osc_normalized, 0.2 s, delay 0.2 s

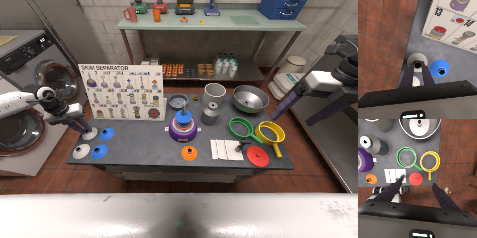R 386 -400 249, 0 0 -100, -21 -98 0, 104. L 464 492 37, 0 0 -100, 40 -92 0, 24. Base. Camera 143 0 589, 58 0 -81, 0 -100 0

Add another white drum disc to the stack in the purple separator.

[0.000, 0.000, 0.000, 0.000, 0.000, 0.000, -0.63, 0.006, -0.142, 0.228, 0.002, -0.005, -0.043, 0.71, 0.000, 0.000, 0.000]
